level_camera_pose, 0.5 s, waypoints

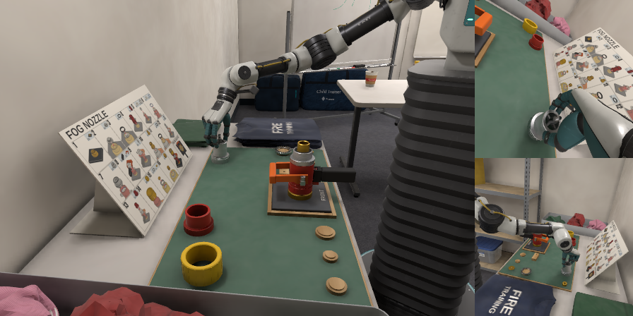R -68 406 1021, 1 100 0, -60 0 -80, 40, tips 15 19 124, 24 74 125, 5 74 125, -10 40 61, -21 39 55. Base. Camera 490, -1 42 91, 100 2 0
R483601505501600500440500420040t500500500i500500500m500500500r500500500l500500500 B500500500

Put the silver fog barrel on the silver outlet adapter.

R483598505501600500443500418025t501526493i498486497m501486496r500501496l500501497
